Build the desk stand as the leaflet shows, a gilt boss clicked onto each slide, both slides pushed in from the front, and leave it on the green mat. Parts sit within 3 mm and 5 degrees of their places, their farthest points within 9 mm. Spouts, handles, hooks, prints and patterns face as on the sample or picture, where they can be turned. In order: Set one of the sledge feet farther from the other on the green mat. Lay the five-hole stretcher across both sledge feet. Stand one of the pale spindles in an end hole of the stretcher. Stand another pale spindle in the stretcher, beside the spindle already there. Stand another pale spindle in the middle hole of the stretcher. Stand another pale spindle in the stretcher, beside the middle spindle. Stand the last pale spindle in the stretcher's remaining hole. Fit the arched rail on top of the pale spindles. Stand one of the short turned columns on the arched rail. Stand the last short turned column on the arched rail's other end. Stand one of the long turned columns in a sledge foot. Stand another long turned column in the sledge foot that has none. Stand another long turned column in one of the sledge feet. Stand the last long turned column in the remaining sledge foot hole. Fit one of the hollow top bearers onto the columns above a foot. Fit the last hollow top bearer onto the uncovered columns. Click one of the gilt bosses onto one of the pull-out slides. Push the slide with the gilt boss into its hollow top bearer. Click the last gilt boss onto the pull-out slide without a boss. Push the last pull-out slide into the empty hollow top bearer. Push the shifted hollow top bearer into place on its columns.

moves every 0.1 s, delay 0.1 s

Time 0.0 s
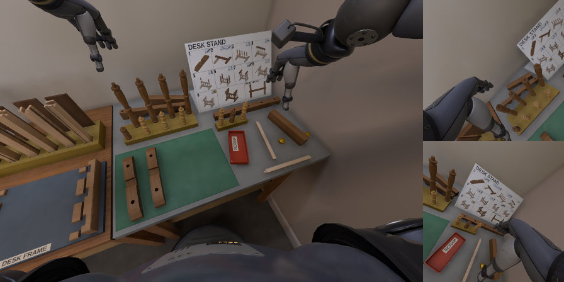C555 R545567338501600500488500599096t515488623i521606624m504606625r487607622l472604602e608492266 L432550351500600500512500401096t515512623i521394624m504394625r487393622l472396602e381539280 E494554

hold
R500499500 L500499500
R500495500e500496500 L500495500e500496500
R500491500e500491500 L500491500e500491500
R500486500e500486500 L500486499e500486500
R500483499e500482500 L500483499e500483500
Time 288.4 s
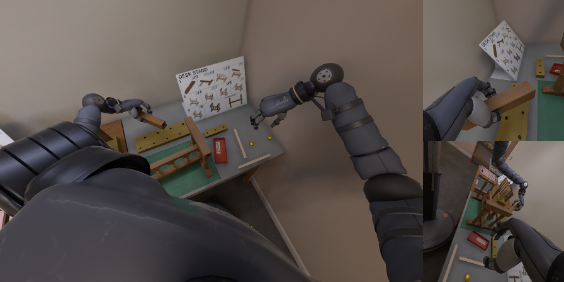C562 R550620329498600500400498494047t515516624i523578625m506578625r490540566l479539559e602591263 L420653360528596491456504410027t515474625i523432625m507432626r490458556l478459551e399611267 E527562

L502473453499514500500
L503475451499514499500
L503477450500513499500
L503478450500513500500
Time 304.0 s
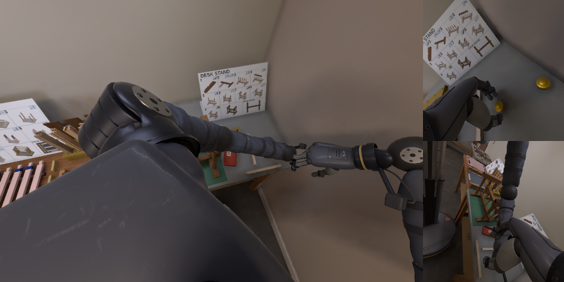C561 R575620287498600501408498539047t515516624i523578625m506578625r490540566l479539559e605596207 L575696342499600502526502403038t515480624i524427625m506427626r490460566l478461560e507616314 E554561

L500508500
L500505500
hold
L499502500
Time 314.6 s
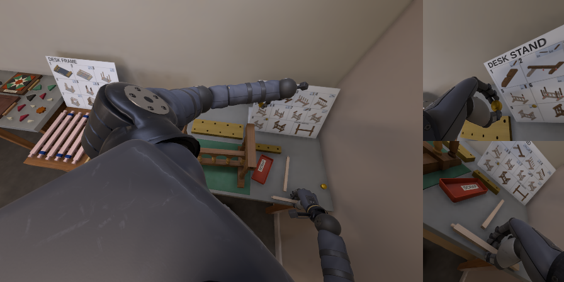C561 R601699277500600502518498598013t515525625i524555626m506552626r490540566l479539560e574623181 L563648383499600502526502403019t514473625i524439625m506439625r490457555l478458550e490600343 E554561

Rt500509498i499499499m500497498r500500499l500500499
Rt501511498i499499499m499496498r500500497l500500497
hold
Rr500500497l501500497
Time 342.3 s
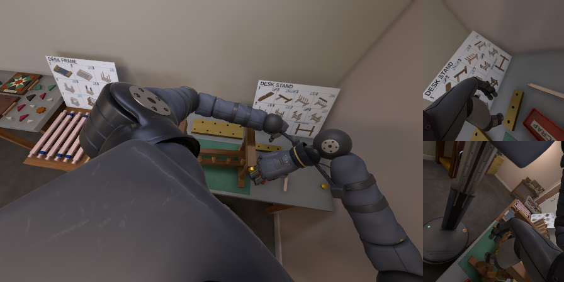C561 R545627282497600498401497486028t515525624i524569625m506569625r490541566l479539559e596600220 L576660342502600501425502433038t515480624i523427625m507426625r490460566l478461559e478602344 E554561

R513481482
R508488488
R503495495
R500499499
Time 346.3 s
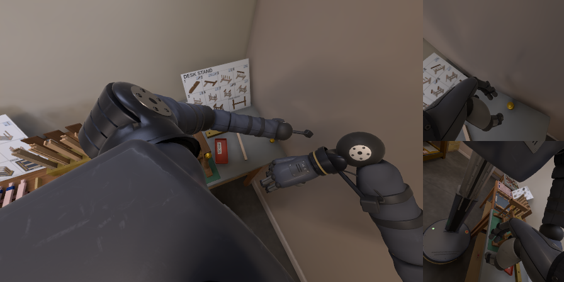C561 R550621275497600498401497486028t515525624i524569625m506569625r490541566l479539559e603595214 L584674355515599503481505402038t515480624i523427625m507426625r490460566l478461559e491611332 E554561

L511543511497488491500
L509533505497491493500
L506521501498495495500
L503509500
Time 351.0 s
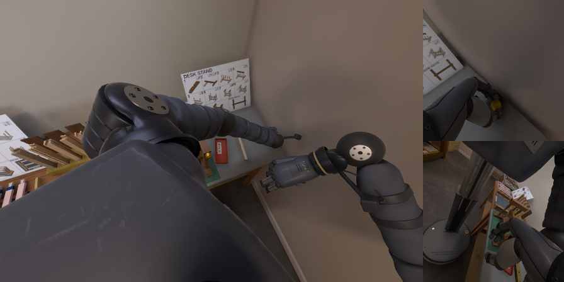C561 R550620275497600498401497486028t515525624i524569625m506569625r490541566l479539559e603595214 L589698360528596502498502400020t516470624i524436625m506434625r491460562l479460556e509608325 E554561

Lr500500497l500500498
hold
Lr500500497l500499498
L497502498
L494502497t500493498r499499498l500499498
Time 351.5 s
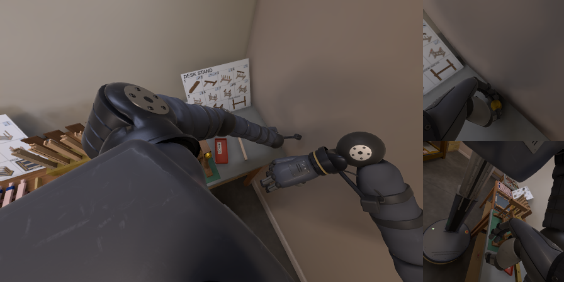C561 R550620275497600498401497486028t515525624i524569625m506569625r490541566l479539559e603595214 L589698360528596502498502400020t516470624i523436625m506434625r491460558l479460553e509608325 E554561

L489502496
L485502494
L482502493t500492498r500499499l500499499
L481502493t500494499i500503499m500503499
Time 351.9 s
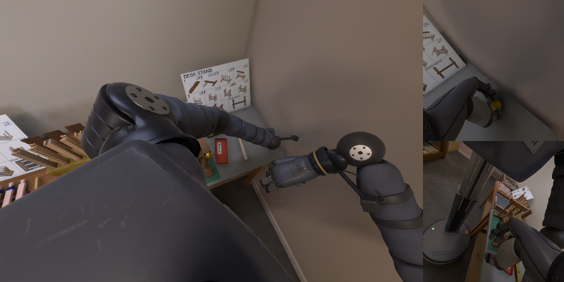C561 R550620275497600498401497486028t515525624i524569625m506569625r490541566l479539559e603595214 L585698358528596502498502400020t516470624i523436625m506435625r490459557l478459552e504609328 E554561

L483502494t500498500i500501500m500501500l501500500e484500509
L486502495t500501500i500499500m500499500r500501501l500501501
L491502497t500502500i500497500m500498500
Lt500503500i500496500m500496500
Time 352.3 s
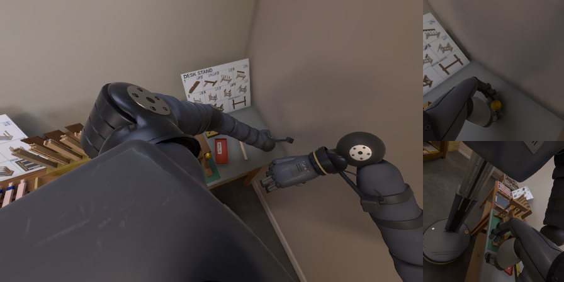C561 R550620275497600498401497486028t515525624i524569625m506569625r490541566l479539559e603595214 L579698356528596502498502400022t516472624i524435626m507434625r490459557l478459552e497609331 E554561

Lt500504500i500495500m500495500
L498501500t500507500i500493500m500491501r500500503l501501502
L499501500500500502500m500491501r500501504l501501504
L500501500500500503500m499491501r500500506
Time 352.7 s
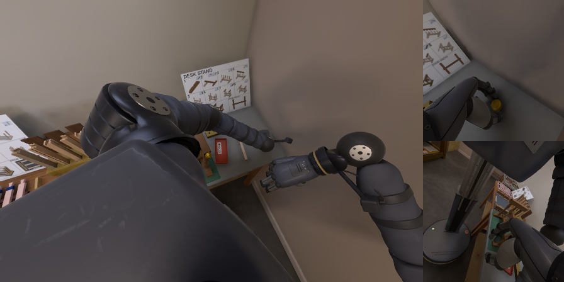C561 R550620275497600498401497486028t515525624i524569625m506569625r490541566l479539559e603595214 L578698355528596502498502400034t516478624i524428625m507429624r490460559l478460554e496609331 E554561

L501501500500500506500r500499504l500500503
L502501501500500510500t499500500r500499503
L502501501500500513500r500500502l500500502
L503500500500500514500m500497502r500500502
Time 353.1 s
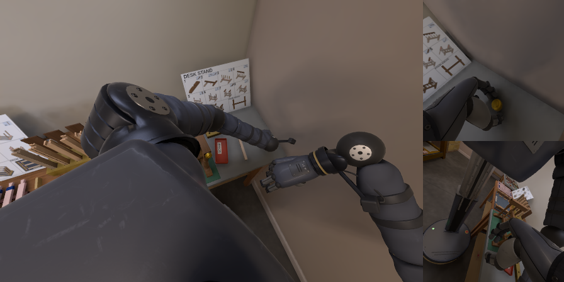C561 R550620275497600498401497486028t515525624i524569625m506569625r490541566l479539559e603595214 L579698355517598502498502400039t515480624i524427625m506424625r490460564l478460557e500609330 E554561

L502501500501500512500
L502501500501500509500m501500501l500501501
L501501500500500505500
L500501500500500502500m500503500
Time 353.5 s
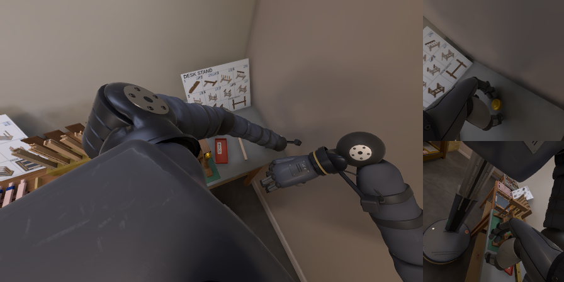C561 R550620275497600498401497486028t515525624i524569625m506569625r490541566l479539559e603595214 L579698356502600502498502400040t515479624i524427625m506422626r490460566l478461559e508608326 E554561

Lm500504499
Lt500501500m500504499l501500500
hold
hold
L500501501
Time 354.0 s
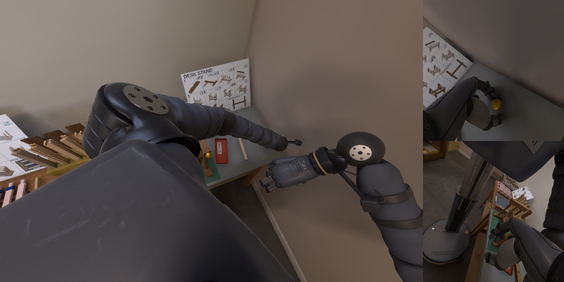C561 R550620275497600498401497486028t515525624i524569625m506569625r490541566l479539559e603595214 L579698355501600502498502400038t515480624i524427625m506426625r490460566l479461559e509607325 E554561

L501501501500500501500
L501502501t499500500
L501502501
hold
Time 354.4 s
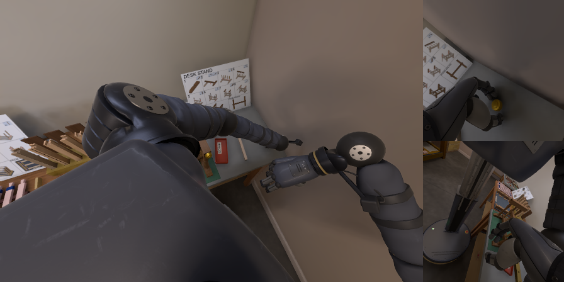C561 R550620275497600498401497486028t515525624i524569625m506569625r490541566l479539559e603595214 L579698356500600502498502400039t515480624i524427625m506427625r490460566l479461559e510607325 E554561

hold
L500502501t500496500i500504500m500504500
Lt501495500i500505500m500505500
Li500505500m500505500
Lt501494500i500505500m500505500
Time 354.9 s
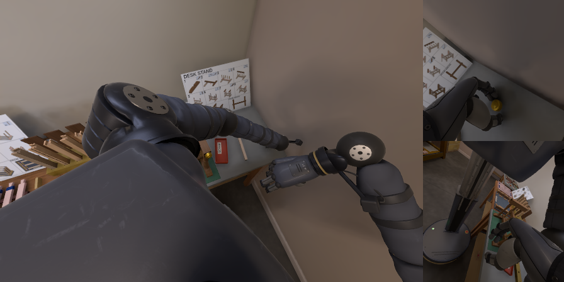C561 R550620275497600498401497486028t515525624i524569625m506569625r490541566l479539559e603595214 L579698356500600502497502400035t514480624i524430625m506430625r490460566l479461559e511607325 E554561

Li500505500m500505500
Lt501494500i500505500m500505500
Lt501494500i500506500m500505500
Lt501494500i500506500m500505500
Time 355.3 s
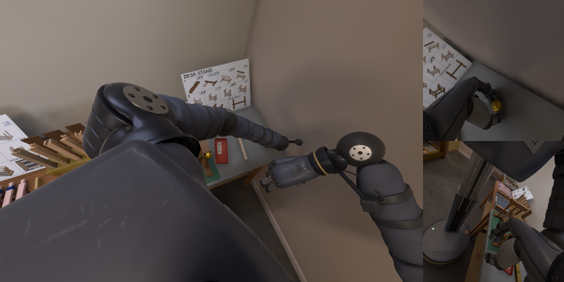C561 R550620275497600498401497486028t515525624i524569625m506569625r490541566l479539559e603595214 L579698356500600502497502400026t514477625i524436626m506436625r490460566l479461559e511607325 E554561

Lt500498500i500506500m500505500
Lt501494499i499502499m500501499
Lt501487497i499503498m500503498r500500498l500500499
L499503501t502481495i499505497m499505497r500500497l500500497
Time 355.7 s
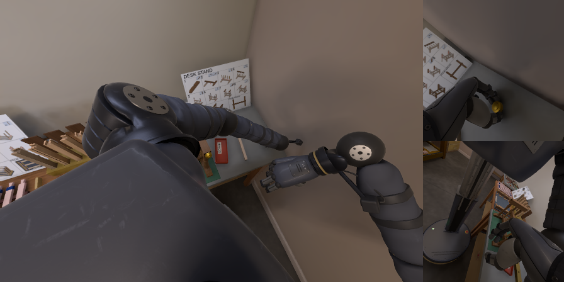C561 R550620275497600498401497486028t515525624i524569625m506569625r490541566l479539559e603595214 L579698356500600502498502400022t515477625i524440626m507440626r490460566l479461559e511607325 E554561

hold
Li499508498m499507497r500500497l501500497
Lm500507497r500500497
Ll501499498
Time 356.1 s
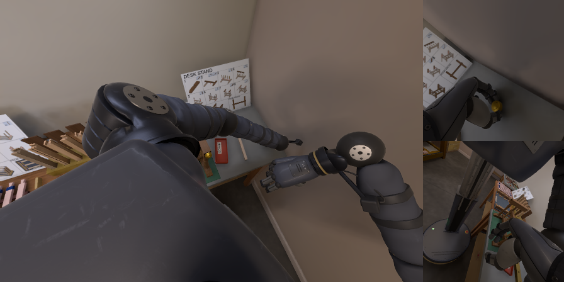C561 R550620275497600498401497486028t515525624i524569625m506569625r490541566l479539559e603595214 L579698356500600502497502400020t515474624i524439625m506439625r490460563l479461556e510607325 E554561

Lr500500497l500500498
hold
L499499501r500499497l500500498
L499495502
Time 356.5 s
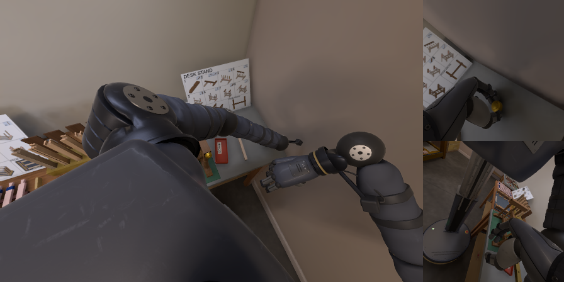C561 R550620275497600498401497486028t515525624i524569625m506569625r490541566l479539559e603595214 L579698356500600502497502400019t515474624i524440626m506439625r491460559l479461553e510607325 E554561

L499485503
L497475505t501484496r499499499l500499499
L493466510e482486527
L489461514e479483531
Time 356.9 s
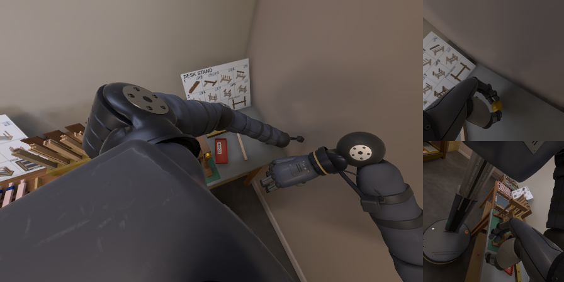C561 R550620275497600498401497486028t515525624i524569625m506569625r490541566l479539559e603595214 L578691357500600502498502400019t515474624i524440626m506439625r490459557l479460552e506606329 E554561

L487457518i498508497r500499499l500499499e476481531
L486455520
L485454522
L484455521
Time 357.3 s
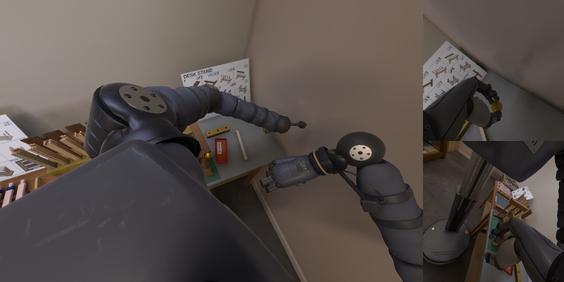C561 R550620275497600498401497486028t515525624i524569625m506569625r490541566l479539559e603595214 L572672365500600502498502400019t514474624i524440625m506439625r490458556l478459551e497598342 E554561

L484455520
L485454521e479476520
L485455521e480475518
L485455521e481476515
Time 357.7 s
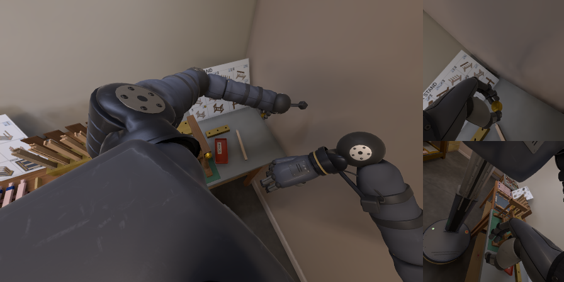C561 R550620275497600498401497486028t515525624i524569625m506569625r490541566l479539559e603595214 L565653374500600502498502400019t514474624i524440625m506439625r490458556l478459551e487589351 E554561

L485455521e481477513
L485455521
L486457519
L487461517
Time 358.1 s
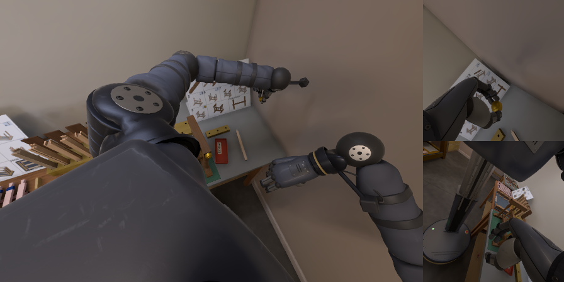C561 R550621275497600498401497486028t515525624i524569625m506569625r490541566l479539559e603595214 L559634383500600502498502400019t514474624i524440625m506439625r490458556l478459551e478580357 E554561

L490471513
L494482509
L498491504
hold
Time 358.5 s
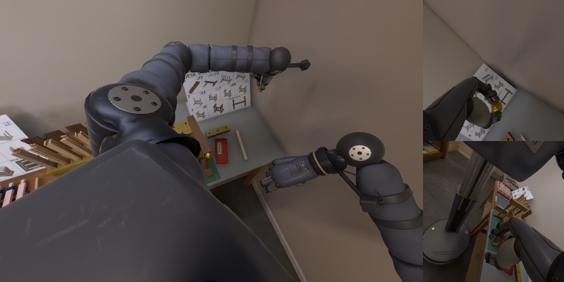C561 R550621275497600498401497486028t515525624i524569625m506569625r490541566l479539559e603595214 L555623388500600502498502400019t514474624i524440625m506439625r490458556l478458551e474574359 E554561

hold
hold
B500500504
B500500515
B500500533
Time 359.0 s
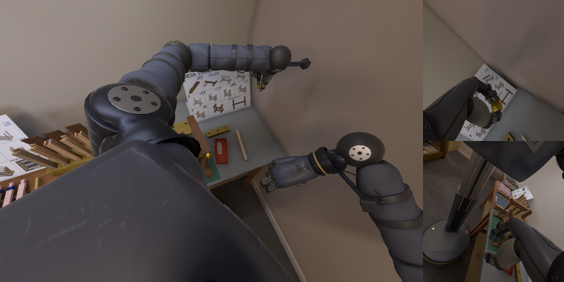C561 R550621275497600498401497486028t515525624i524569625m506569625r490541566l479539559e603595214 L555623388500600502498502400019t514474624i524440625m506439625r490458556l478458551e473574359 E554561

L498500501 B500500549
L496500502 B500500561
R497500502 B500500568
L498500501 B500500570
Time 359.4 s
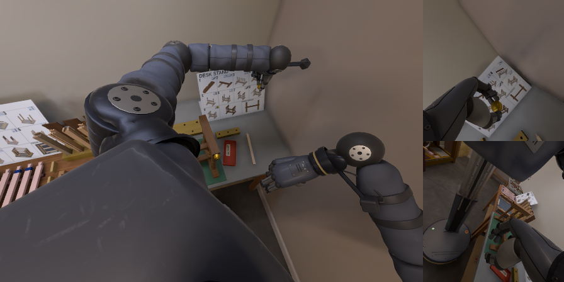C561 R550621275497600498401497486028t515525624i524569625m506569625r490541566l479539559e603595214 L555623388500600502498502400019t514474624i524440625m506439625r490458556l478458551e473574359 E554561

B500500567
B500500560
B500500549
L501500498 B500500534
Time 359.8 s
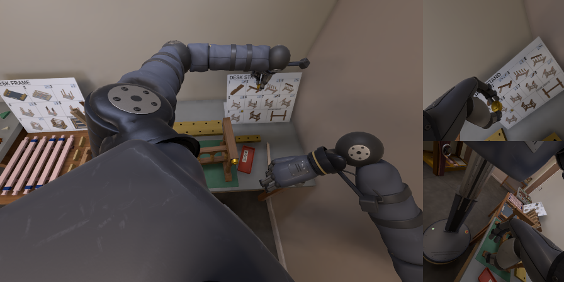C561 R550621275497600497401497486028t515525624i524569625m506569625r490541566l479539559e603595214 L555623388500600502498502400019t514474624i524440625m506439625r490458556l478458551e473574359 E554561

R501500499 L502500498 B500500517
B499500507
R502500498 L503499498 B497500510
B494500521
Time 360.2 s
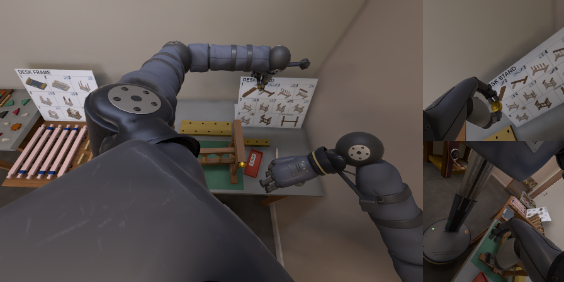C561 R550621275497600497401497486028t515525624i524569625m506569625r490541566l479539559e603595214 L555623388500600502498502400019t514474624i524440625m506439625r490458556l478458551e472574359 E554561

L498499500 B491500533
L495500502 B489500543
B486499553
B484499561
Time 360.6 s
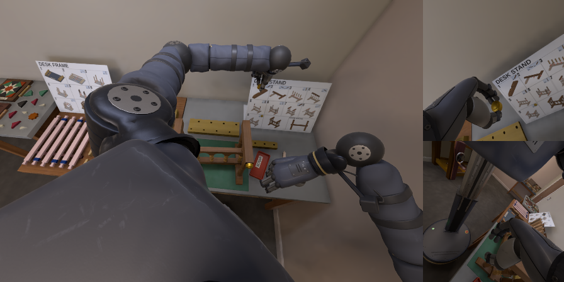C561 R550621275497600498401497486028t515525624i524569625m506569625r490541566l479539559e602595214 L555623388500600502498502400019t514474624i524440625m506439625r490458556l478458551e473574359 E554561

L499499499 B482499566
R499499499 B481499571
L499499499 B480499576
B479498580
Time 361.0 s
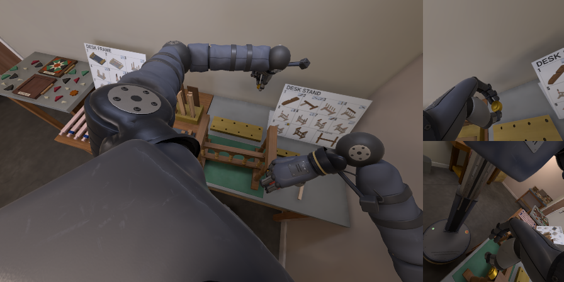C561 R550621275497600498401497486028t515525624i524569625m506569625r490541566l479539559e602595217 L555623388500600502498502400019t514474624i524440625m506439625r490458556l478458551e468574358 E554561

B478498582
B478498582
R500500499 B478498580
B479498577
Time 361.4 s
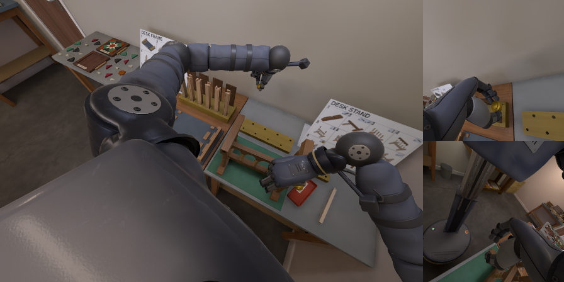C561 R550621275497600497401497486028t515525624i524569625m506569625r490541566l479539559e603595214 L555623388500600502498502400019t514474624i524440625m506439625r490458556l478458551e473574359 E554561

B480498573
B482499568
B484499561
B486499554
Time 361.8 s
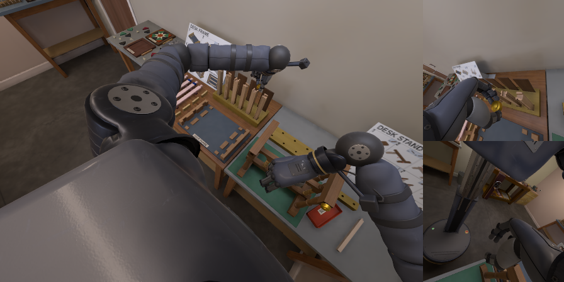C561 R550621275497600497401497486028t515525624i524569625m506569625r490541566l479539559e603595214 L555623388500600502498502400019t514474624i524440625m506439625r490458556l478458551e473574359 E554561

B488499546
L502500499 B490499536
R501500499 B493499526
L502500499 B496499515
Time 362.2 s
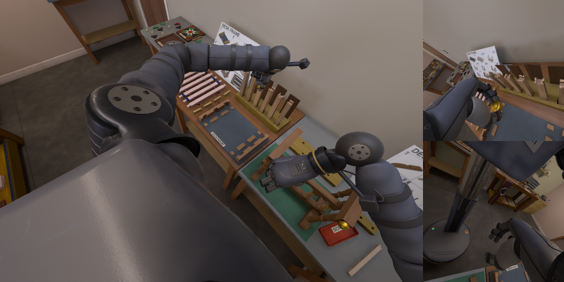C561 R550621275497600497401497486028t515525624i524569625m506569625r490541566l479539559e603595215 L555623388500600502498502400019t514474624i524440625m506439625r490458556l478458551e472574359 E554561

R502500499 L503500499
hold
hold
hold
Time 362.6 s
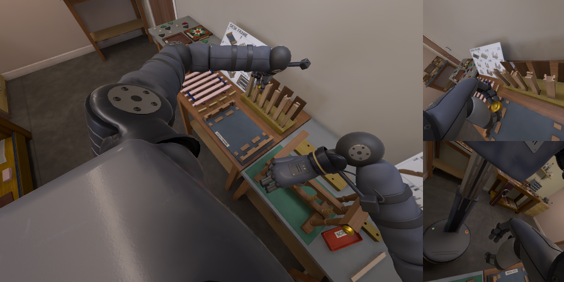C561 R550621275497600498401497486028t515525624i524569625m506569625r490541566l479539559e603595214 L555623388500600502498502400019t514474624i524440625m506439625r490458556l478458551e473574359 E554561

hold
B500500500
E490500
E468498
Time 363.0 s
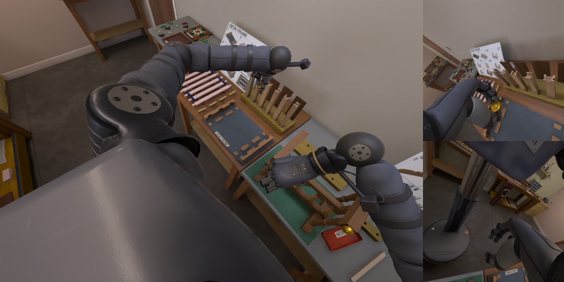C561 R550621275497600498401497486028t515525624i524569625m506569625r490541566l479539559e603595214 L555623388500600502498502400019t514474624i524440625m506439625r490458556l478458551e474574359 E554561

E436495
E403491
E375489
E355487
